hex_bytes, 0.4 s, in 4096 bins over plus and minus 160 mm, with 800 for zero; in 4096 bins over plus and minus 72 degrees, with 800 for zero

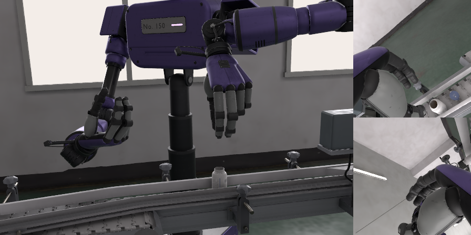R -235 208 1260, 34 -94 -4, 71 29 -64, 69, tips 26 34 218, 41 129 219, 11 130 219, -17 70 116, -37 68 104. L 133 296 1154, 0 100 0, -16 0 99, 66, tips 26 -36 218, 42 -128 219, 11 -128 219, -17 -70 116, -37 -69 104. Camera 1391, -1 22 98, 100 3 0

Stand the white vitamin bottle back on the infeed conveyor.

done
